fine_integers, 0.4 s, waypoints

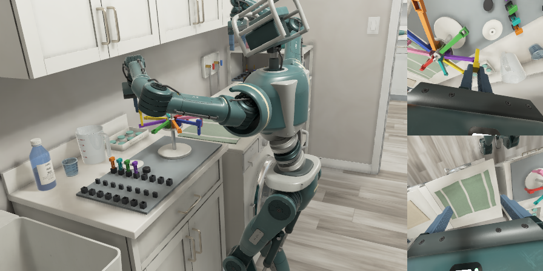R 345 -331 419, 0 0 -100, 0 100 0, 110. L 493 241 259, 29 -28 -91, 71 71 0, 13. Base. Camera -471 1254 680, 51 -77 -37, -85 -53 -6
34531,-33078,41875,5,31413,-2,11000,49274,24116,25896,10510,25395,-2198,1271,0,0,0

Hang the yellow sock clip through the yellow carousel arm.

34560,-33078,41860,6,31416,9,11000,56582,13960,26182,1738,27414,-359,0,-7,15,1
